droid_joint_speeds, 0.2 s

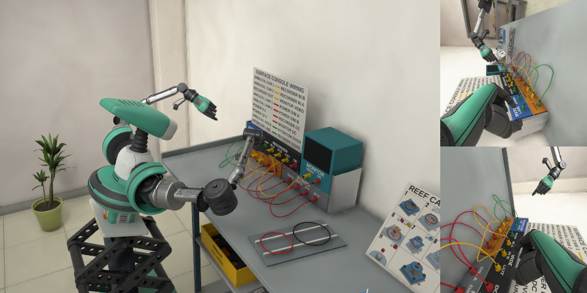R joints 133 62 -95 105 109 -48 -63, 614 -160 210, 73 0 -69, 0 100 0, 13, tips 15 27 124, 15 67 125, 7 43 74, -10 41 66, -21 39 59. L joints 143 75 -104 97 130 -60 -93, 591 283 220, 73 -8 -68, 11 99 0, 13, tips 15 -27 124, 15 -67 126, 6 -44 74, -10 -41 66, -21 -39 60. Torso joints 129. Base. Camera -250 -1397 948, 42 80 -43, 89 -46 0

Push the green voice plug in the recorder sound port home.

done
